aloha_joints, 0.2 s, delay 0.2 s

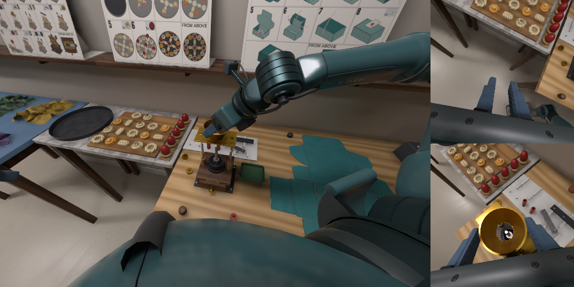R joints 124 59 -112 138 -104 59 57, 407 -142 271, 54 29 -79, 48 -88 0, 76. L joints 63 90 -44 131 -90 77 25, 394 326 279, 47 -15 -87, -30 -95 1, 23. Torso joints 441. Base. Head -20 46. Camera 105 -27 530, 66 -24 -72, -34 -94 0
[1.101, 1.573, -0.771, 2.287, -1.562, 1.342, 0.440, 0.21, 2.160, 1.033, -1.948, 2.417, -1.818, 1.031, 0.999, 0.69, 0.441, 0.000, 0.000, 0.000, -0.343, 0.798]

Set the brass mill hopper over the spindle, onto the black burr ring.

[1.101, 1.573, -0.771, 2.287, -1.563, 1.342, 0.440, 0.21, 2.132, 1.033, -1.959, 2.424, -1.862, 1.022, 1.015, 0.60, 0.441, 0.000, 0.000, 0.000, -0.342, 0.798]
